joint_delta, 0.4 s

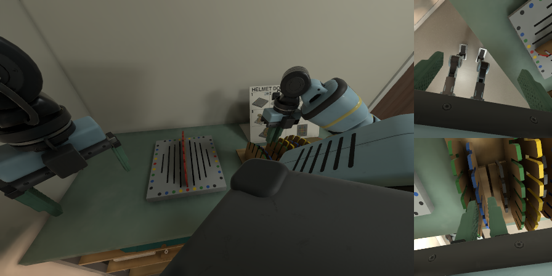R joints -28 64 77 129 92 -115 53, 246 -520 184, 0 1 -100, -62 -79 -1, 16. L joints 135 8 -85 92 -72 97 -94, 432 -30 279, 0 0 -100, 0 -100 0, 110. Torso joints 406. Base. Head -49 40. Camera 170 -64 520, 50 -57 -64, -75 -66 0

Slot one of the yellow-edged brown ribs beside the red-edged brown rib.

R330389643475500546339500 L500500500499500500500500 B500500500
